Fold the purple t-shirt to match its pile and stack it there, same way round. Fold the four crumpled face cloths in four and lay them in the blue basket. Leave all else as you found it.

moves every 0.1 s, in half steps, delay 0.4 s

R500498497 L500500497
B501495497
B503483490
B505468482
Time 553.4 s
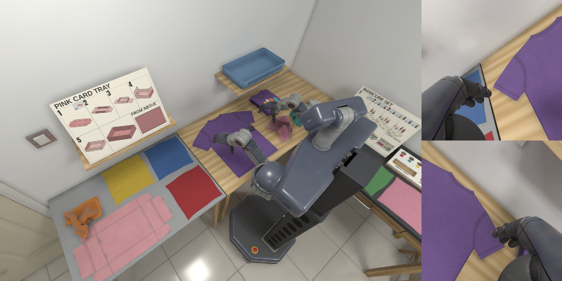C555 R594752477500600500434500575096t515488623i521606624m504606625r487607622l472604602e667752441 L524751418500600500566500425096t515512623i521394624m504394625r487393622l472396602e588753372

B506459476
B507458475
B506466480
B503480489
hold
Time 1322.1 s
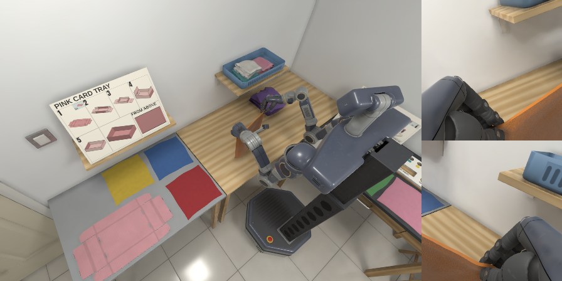C555 R583740477460589477420479556000t515541625i522553626m503551625r487546621l472549609e665761448 L546740436519591538557521421000t515462626i522449626m504450626r488453621l472451609e584766377

R470508527 L470510527
R475512523 L473512524
R476512521 L475512523
R477512520 L477512520
R487506513 L486506511
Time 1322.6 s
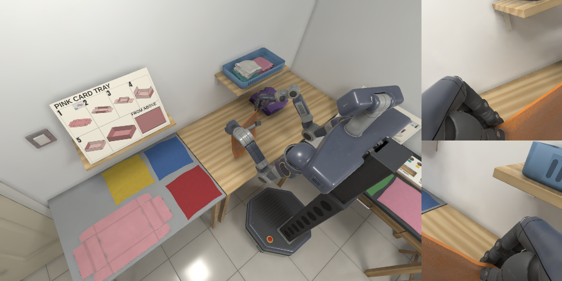C555 R575743485461589477420480556000t515541625i522553626m503551625r487546621l472549609e662758452 L538743443520591537557520421000t515462626i522449626m504450626r488453621l472451609e581764382

hold
R501498499
hold
hold
L501500499
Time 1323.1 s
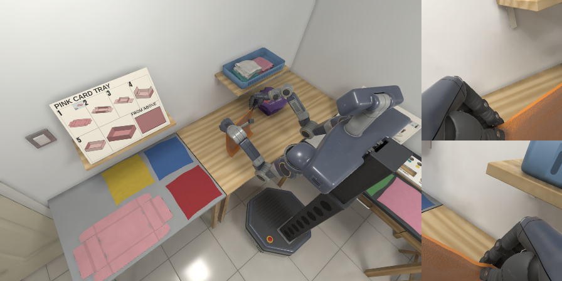C555 R570746489461589477420480556000t515541625i522553626m503551625r487546621l472549609e660757454 L533746448520591537557520421000t515462626i522449626m504450626r488453621l472451609e580763384

hold
hold
hold
R494514500 L496512499
R484528504501500501500 L490526499
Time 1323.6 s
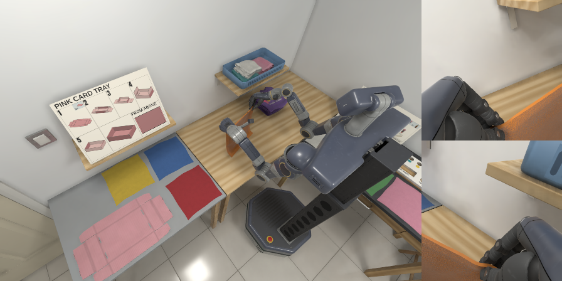C555 R570746489461589477420479557000t515541625i522553626m503551625r487546621l472549609e660757454 L533746448519591537557521421000t515462626i522449626m504450626r488453621l472451609e580764383

R480534506 L487530499
R480532506503500503500 L489532500
R479534510 L483534506499502501500
R473538516 L476536513
R470538518500500503500 L472536517499502499500
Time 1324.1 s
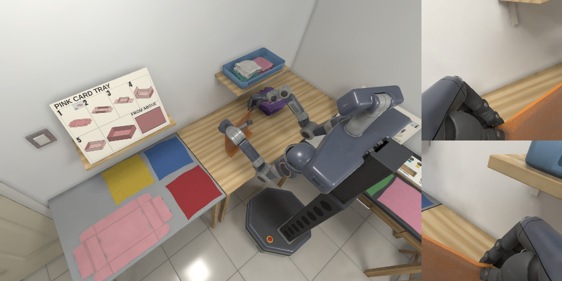C555 R567751490461589478420479556000t515541625i522553626m503551625r487546621l472549609e660757453 L531750448519591537557520421000t515462626i522449626m504450626r488453621l472451609e581765381

R470536518501500504500 L472536517
R473534518 L472536517
R473534518 L473534518500500500500
R475534520 L475532520499500499500
R475534520500500500500 L475532520
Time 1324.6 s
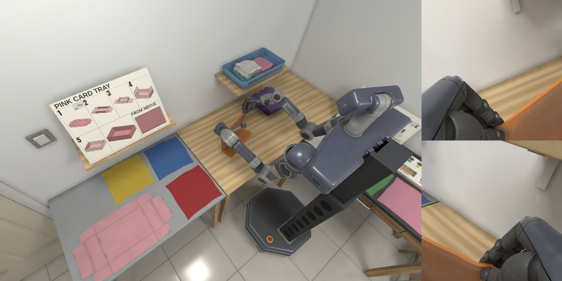C555 R559761495459589478420477556000t515541625i522553626m503551625r487546621l472549609e658757452 L524760452521591536556519419000t515462626i522449626m504450626r488453621l472451609e581765380

R475534520500498500500 L473534518
R476530518 L475532517499500501500
R487518510 L486518508
L499504501
hold
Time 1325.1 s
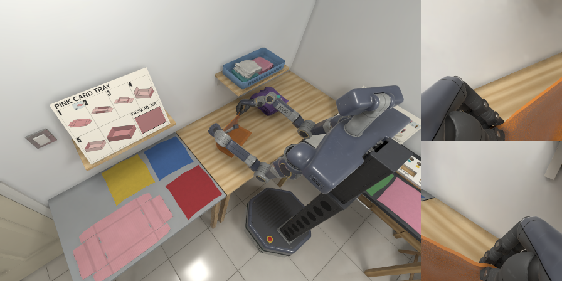C555 R552771500459589478420477555000t515541625i522553626m503551625r487546621l472549609e654755455 L517770457522591535556518419000t515462626i522449626m504450626r488453621l472451609e578763383

R503498497
hold
L500500500
hold
hold
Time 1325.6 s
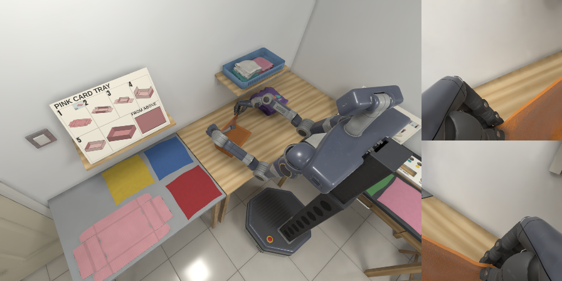C555 R550773502459588478420476555000t515541625i522553626m503551625r487546621l472549609e653754455 L515773459521591534556517419000t515462626i522449626m504450626r488453621l472451609e577763384

hold
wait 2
R507504493504498501500e511504500 L510502490503500503500
R513508484506498503500 L517508480506498506500
R517508480506498503500 L521510476506498508500
R517508480506496506500 L520508477506498508500
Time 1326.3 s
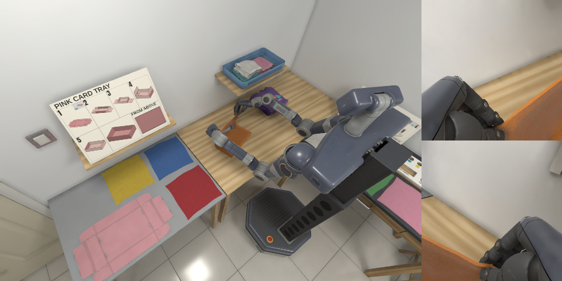C555 R550773502459589478420476555000t515541625i522553626m503551625r487546621l472549609e653754455 L515773459521591534556517419000t515462626i522449626m504450626r488453621l472451609e577763384

R516510482506496506500 L518510479507498507500
R516512482506498503500 L520512480507500507500
R518512482507498504500 L524514479507500510500
R523514480510496507500 L525516477508500511500
R524516479510496510500 L527516476510500513500
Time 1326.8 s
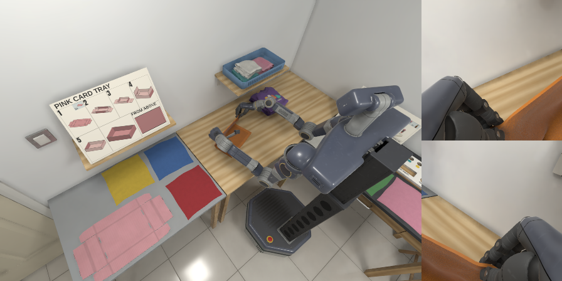C555 R553776497456588482419470551000t515541625i522553626m503551625r487546621l472549609e659758451 L519776453515591540556525421000t515462626i522449626m504450626r488453621l472451609e584767374

R525516480510498510500 L527516479510500513500
R525516480508498508500 L527518479511500511500
R525516480508496508500 L525518480511500511500
R523518483510498510500 L524520482508500511500
R520520486510498510500 L523520483508500511500
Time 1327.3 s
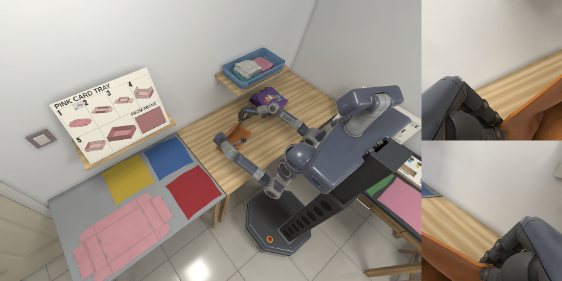C555 R559780493451586488421461546000t515541625i522553626m503551625r487546621l472549609e666764442 L525780448505588547553538424000t515462626i522449626m504450626r488453621l472451609e593769359

R518522484510498510500 L520522483511500511500
R520522486510500510500 L518522484510500510500
R520522486510500510500 L520522486510500510500
R520520486510500510500 L521522484508498511500
R518520484508498508500 L520522486508498511500
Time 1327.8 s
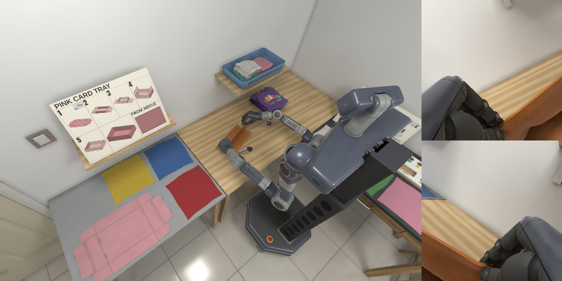C555 R564786488444582495423450541000t515541625i522553626m503551625r487546621l472549609e672767433 L531785444495583555548550428000t515462626i522449626m504450626r488453621l472451609e600768344

R516520487508498508500 L518520487508498508500
R514520489508498508500 L517518489508498508500
R516520487508498508500 L516520487507498510500e499490470
R517520489508498508500 L516522487506498508500e506492480
R516518490507498507500 L514520489506496508500e518494493
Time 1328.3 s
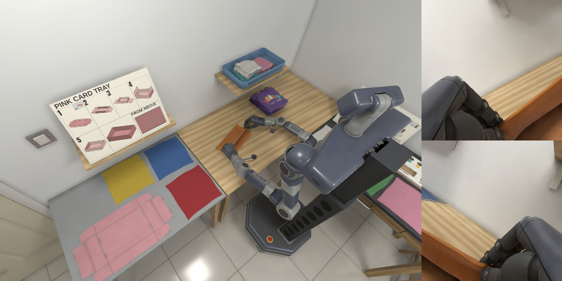C555 R568791485437577501428440535000t515541625i522552626m503551625r487546621l472549609e676769425 L535791440487578562544560433000t515462626i522449626m504450626r488453621l472451609e603765333

R510512493504498504500 L508510492e516498499
Le504500501
hold
R500498500
hold
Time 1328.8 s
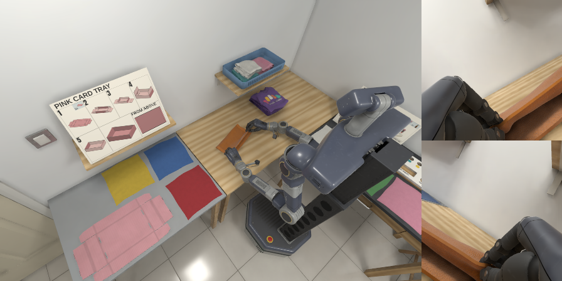C555 R572796482432573505432434530000t515541625i522552626m503551625r487546621l472549609e678769420 L538796437480573565541566438000t515462626i522449626m504450626r488453621l472451609e605763328

hold
R503502500 L504502499
R504506501 L506506500
R506508503 L507506499
R504506501r500501500 L507504499
R501500501t501514495i498492497m501498499r500504500l500503501 L503500500t501483494i498508497m500502498r499497500l500497500
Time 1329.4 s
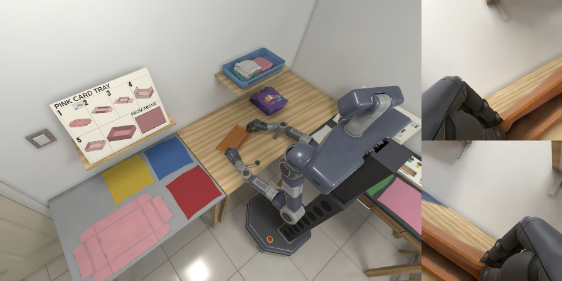C555 R572796483432573505432433530000t515541625i522552626m503551625r487546621l472549609e678769420 L539797437480573565541567438000t515462626i522449626m504450626r488453621l472451609e605763328

R499494501t500506497i498497498m501501499r500506500l500505500 L500494503t500491497i499502499m500500498r500496500l499495500
R496492501t500492499i499509499m500511500r500512500l500516501 L499490504t500505499i499491501m500490499r500484502l500488500
R496490501t500487499i499515500m500516500r500514501l500515500 L497490503t500511498i500485500m500484499r500483500l500485500
Rt501486499i499517499m500516500r501510500 Lt501512498i500482500m500483500r500485500l500489500
Rt500491500i500510499m500508500r500508500l501506499 L501496499t500509499i500489498m500491500r500494499l500493500
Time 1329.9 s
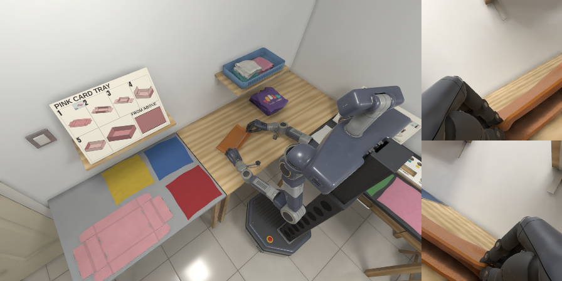C555 R572797483432573505432433530000t514539625i521552626m504551625r487551621l472552609e678769421 L539797438480573565541567438000t515463626i521448626m504449626r487450621l472448609e606763329

R508498494t500498500i500502499m500501500 L507498490t500502500i500496498m500498500l501496500
R516498490i500498500 L513498484i500501499l501497500
R518498490i500498500l500501500 L514498483
R520498492r500501500 L513498482
R520498492 L513498482
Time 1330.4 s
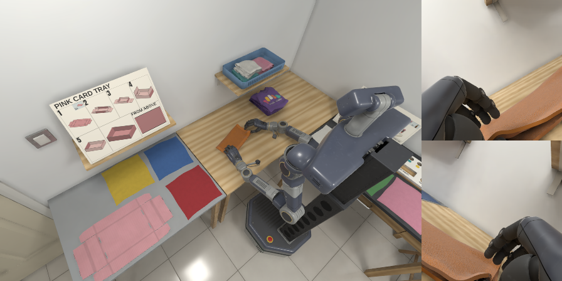C555 R572796483432573505432434530026t515527624i521568625m504567625r487565621l473568609e678769420 L540796437480573565541567438025t515474624i521433625m504433625r487434622l472433609e606762328

R520498492 L513498482
R520498492 L511498483
R517496492t500498500i500502500m500503500r500502500l500503500 L511496483t500502500i500498500m500498500r500497500l500497500
R517486492 L511486483e506488480
R517474492t500495500i500505500m500505500r500505500l500505500 L511476486t500505500i500495500m500495500r500495500l500495500e500486475
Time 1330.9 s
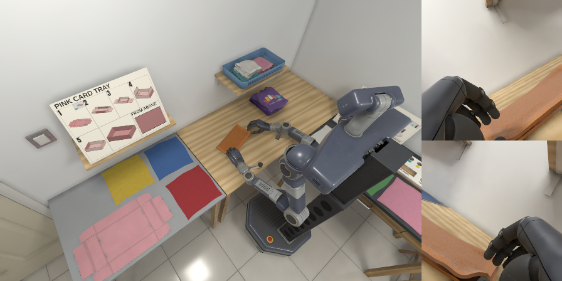C555 R577796481432573505432433530023t515528624i521566625m504566625r487566622l473568609e680769415 L543796433480573565541567438024t515472624i521434625m504434625r487434622l473432609e610760325

R516470493 L511470486e497486475
R514472494 L508472486e499486476
R510482496 L504482490e497492486
Le499498496
hold
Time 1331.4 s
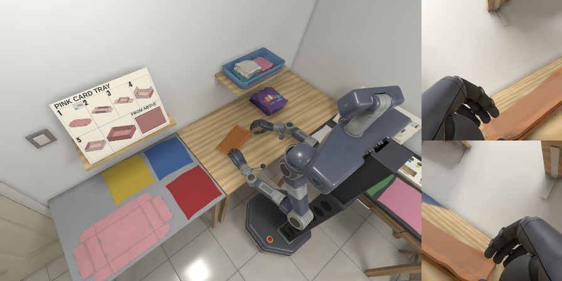C555 R582791479432573505432433530033t515523624i521571625m504571625r487571622l473573609e681769411 L546790429480573565541567438033t515477624i521429625m504429625r487429622l473427609e611757320

hold
hold
R507496504501498499500 L504496513494510500500
R514492508500496497500t500499500i500501500m500501500r500501500l500501500 L507494527489518500500e407502472
R520490511500496494500 L506488534489522500500e404504486
R523492514500494492500 L504486535489522500500e436514513
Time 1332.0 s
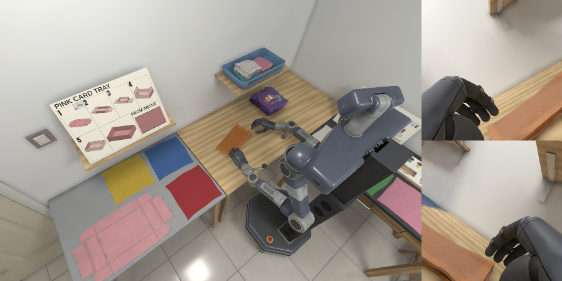C555 R582789479432573505432433530034t515523624i521571625m504571625r487572622l473574609e682769410 L546789428480573565541567438034t515477624i521429625m504429625r487428622l473427609e611756318

R527490518500492492500t500499500i500501500m500501500r500501500l500501500 L507486538486522500500e475526540
R533488521501492490500 L507488538483524500500
R537486523501490490500t500498500i500501500m500501500r500501500l500502500 L506490537483524500500t500501500r500499500l500499500
R538486524500490489500m500501500l500501500 L506490537483526500500
R538486524501488487500i500502500m500502500r500502500l500502500 L507490538483526500500
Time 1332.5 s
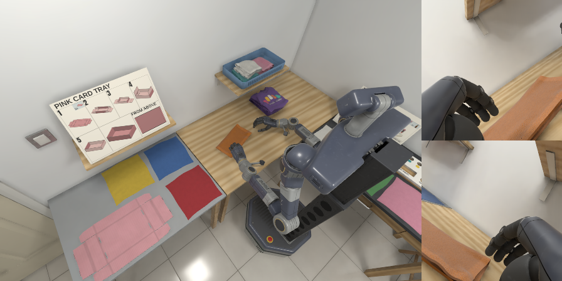C555 R588787482436577502426438526035t515522624i521572625m504572625r487573622l473574609e680769412 L548787437492580559527559423034t515477624i521429625m504429625r487428622l473427609e593759318

R540484525501488487500i500501500m500501500 L507490538484526499500
R540484525500488486500t501498500i500502500m500502500l500502500 L508490540484526499500i500499500m500499500
R541486527500490486500m500501500 L508490540483526500500
R540486525501488487500t500498500i500502500m500502500r500501500 L508488540483526500500
R538484524500488489500i500501500m500501500l500501500 L510488538483526500500
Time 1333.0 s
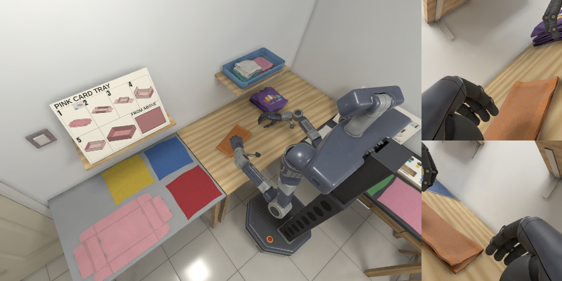C555 R598784489445583497418446517039t514520624i521574625m504574625r487575622l473577609e678769420 L549785447505589546507545411034t515478624i521429625m504429625r487428622l473426609e593768343

R537484525500490489500t500498500i500501500m500501500r500502500l500501500 L511492542483526503500t500501500i500499500m500499500r500499500l500499500
R534486523501490487500l500501500 L518504552482524507500
R533488521501490487500i500501500m500501500r500502500l500502500 L525514559480524511500t500502500i500499500m500499500r500498500l500498500
R531488520501490490500i500501500 L530518561482524513500r500499500
R527488516500492492500t500499500i500501500m500501500 L530520564482524513500t500502500i500499500m500499500r500499500l500498500
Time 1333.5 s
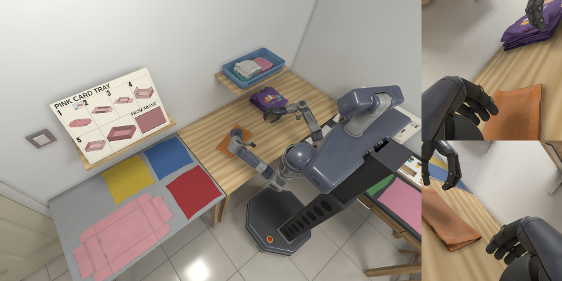C555 R610780497457590492410457508044t515518624i521576625m504576625r487576622l472578609e677768432 L553783460514595527482529406036t515478624i521427625m504427625r487427622l473425609e596766377

R524490513500494492500i500501500 L530520564480524514500
R518492510500494494500 L528520562482524516500i500498500m500498500r500499500
L530520561483524514500m500499500r500499500e490460561
L530520561482522513500t500501500m500499500r500498500l500499500
L531520562482522513500m500499500r500499500
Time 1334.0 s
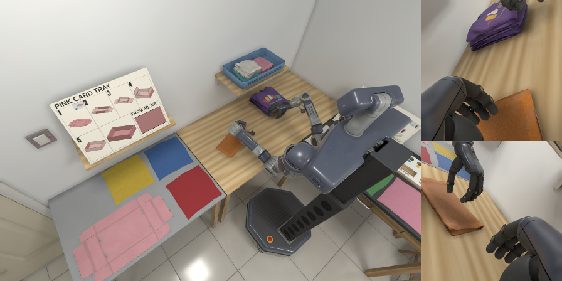C555 R618778502465593489406465501046t515516624i521577625m504577625r487578622l472580609e677765441 L559788475507599507460509409039t515480624i521426625m504426625r487426622l473423609e593759395

L524520552486520511500
L513518524493512507500
L503516503
L501520496
L501522496
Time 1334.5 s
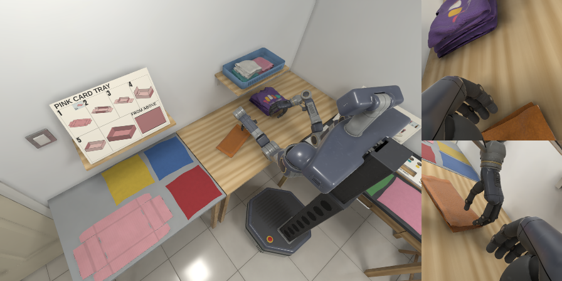C555 R619778502466593489406466499046t515516624i521577625m504577625r487578622l472580609e677765442 L567794491495599489441488420042t514481624i521425625m504424625r487424622l473422609e588746411

L500520497
L500514497
L500506497
hold
hold
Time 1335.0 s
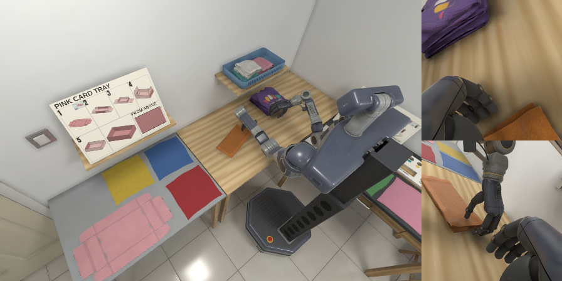C555 R619778502466593489406466499046t515516624i521577625m504577625r487578622l472580609e677765442 L567800492493599489440487421042t514481624i521425625m504424625r487424622l473422609e587746411

Lt501501500
Li500499501
L497500497
R497500497 Lt501500501
hold
Lt500500501
Lt499500500i499499500
Lt499498500i499501500m500502501r500502500l500501500
